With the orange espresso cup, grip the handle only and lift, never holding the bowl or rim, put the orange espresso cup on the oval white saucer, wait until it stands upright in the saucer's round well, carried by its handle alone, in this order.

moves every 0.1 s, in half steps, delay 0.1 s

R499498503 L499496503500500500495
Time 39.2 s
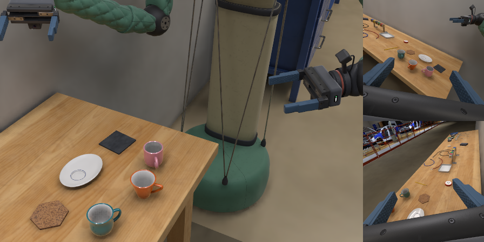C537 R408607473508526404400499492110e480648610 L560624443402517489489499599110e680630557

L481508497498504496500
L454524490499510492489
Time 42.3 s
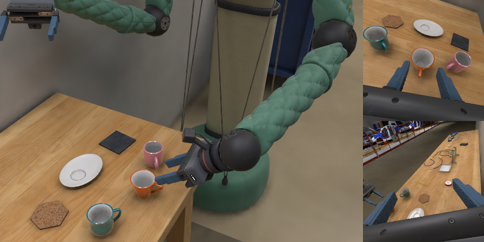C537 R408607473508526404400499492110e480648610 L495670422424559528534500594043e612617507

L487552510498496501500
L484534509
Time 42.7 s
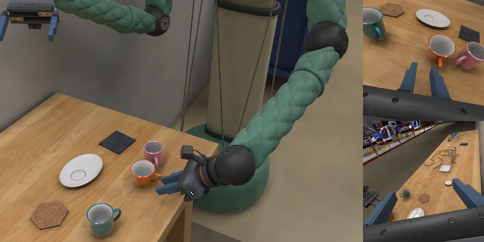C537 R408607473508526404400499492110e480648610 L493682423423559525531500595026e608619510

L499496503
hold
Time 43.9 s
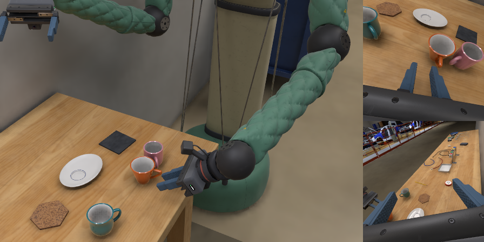C537 R408607473508526404400499492110e480648610 L494680427423559525531500595026e613622513

L496498537
L480516520501502502497
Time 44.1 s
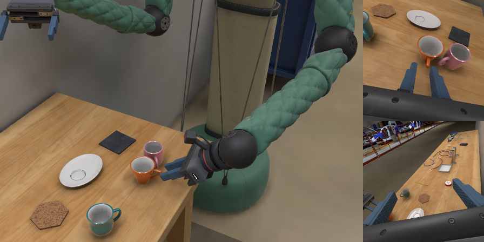C537 R408607473508526404400499492110e480648610 L495678433423559524531501595026e619624515

L473524512501502502497
L477522508500500500500
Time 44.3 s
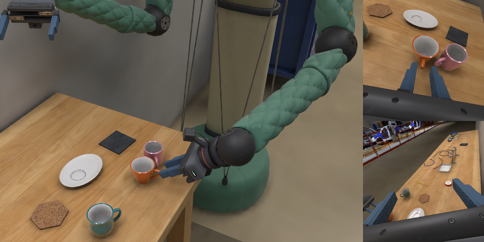C537 R408607473508526404400499492110e480648610 L494680435423559525531500595026e618625516

L488512507
hold
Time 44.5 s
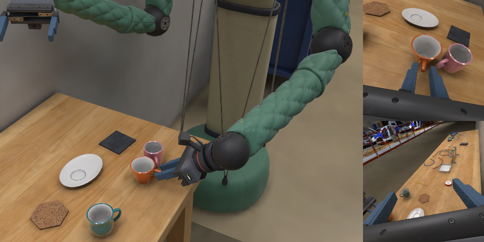C537 R408607472508526404400499492110e480648610 L491683435423559525531500595023e615626516

L503494503
hold
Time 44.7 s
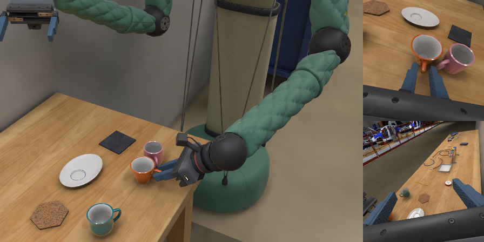C537 R408607473508526404400499492110e480648610 L491683436423559525531500595023e615626517

hold
hold
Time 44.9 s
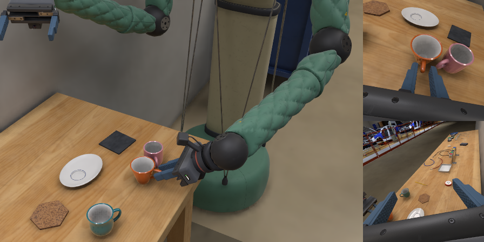C537 R408607473508526404400499492110e480648610 L491683436423559525531500595023e615626517

L498498501500500500477
hold
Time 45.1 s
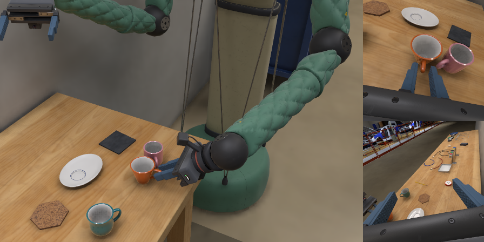C537 R408607473508526404400499492110e480648610 L491683436423559525531500595023e615626517

hold
hold
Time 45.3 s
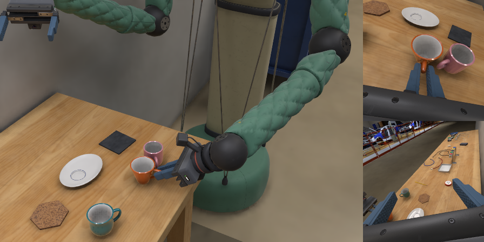C537 R408607473508526404400499492110e480648610 L491683436423559525531500595008e615626517

L502492504
L502480504
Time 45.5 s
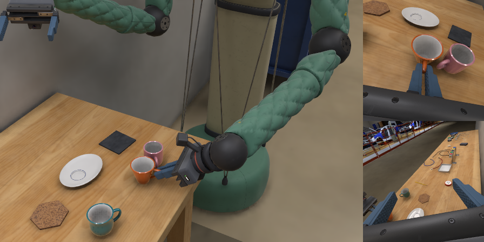C537 R408607473508526404400499492110e480648610 L491683436423559525531500595008e615626517

L501466502
L499448503
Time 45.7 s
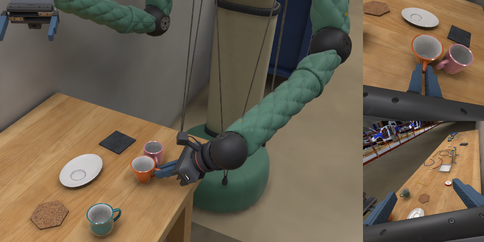C537 R408607473508526404400499492110e480648610 L491682436423559525531500595008e616626516

L499436503
L501434502e499490487
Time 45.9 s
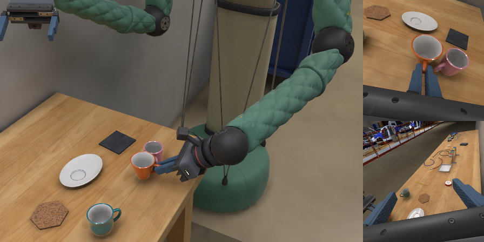C537 R408607473508526404400499492110e480648610 L491677436423559525531500595008e617625516

L501444502
L499466503
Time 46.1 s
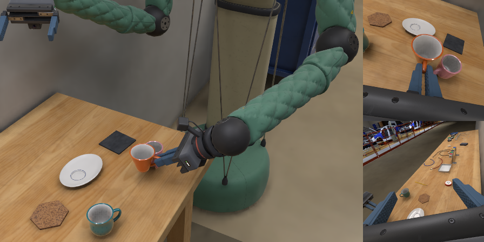C537 R408607473508526404400499492110e480648610 L491671436423559525531500595008e619624515

hold
hold
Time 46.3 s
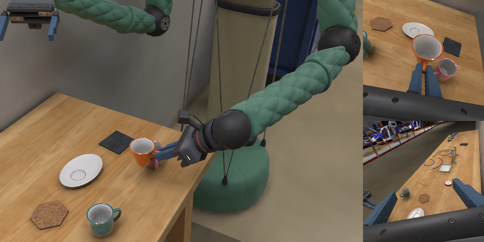C537 R408607473508526404400499492110e480648610 L491667436423559525531500595008e620624514

hold
L476496504
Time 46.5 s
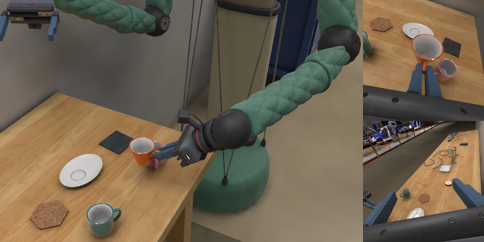C537 R408607473508526404400499492110e480648610 L491667436423559525531500595008e620624514

L450498505
L424498505
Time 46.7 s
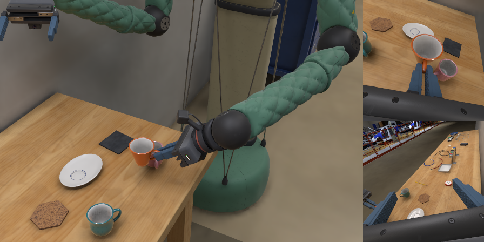C537 R408607473508526404400499492110e480648610 L489667436423559525531500595008e619624514

L412500503
L402498506
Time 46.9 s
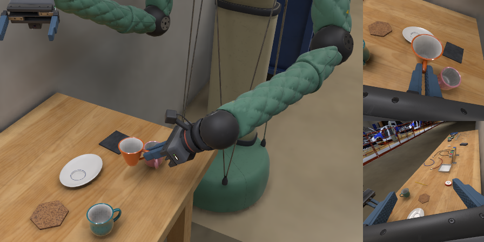C537 R408607473508526404400499492110e480648610 L482667436423559525532500595008e612623513

L398498507
L400498506e387474491
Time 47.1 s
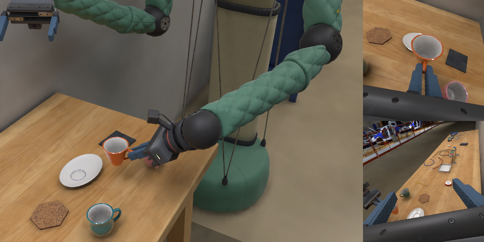C537 R408607473508526404400499492110e480648610 L471668436423559526532500595008e603621512

L404502505e382470495
L422518506
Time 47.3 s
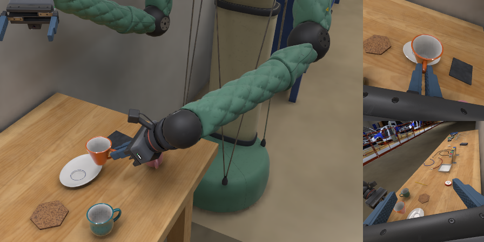C537 R408607473508526404400499492110e480648610 L460668437423559526532500595008e593619511

L441532504
L467540505
